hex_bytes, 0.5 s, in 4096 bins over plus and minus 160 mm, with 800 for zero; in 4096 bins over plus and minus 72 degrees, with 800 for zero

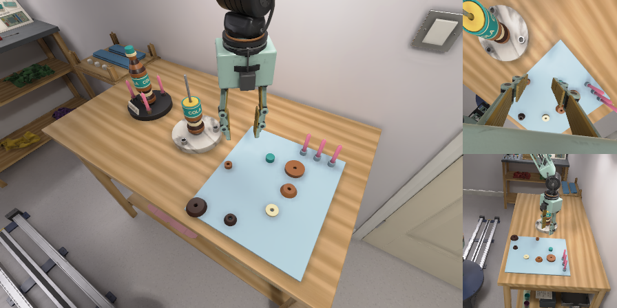R 17 441 462, -1 100 0, 100 1 10, 70. Camera 567, -2 76 64, 100 3 0

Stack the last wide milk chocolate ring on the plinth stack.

57ECDE9BE8008008009A5
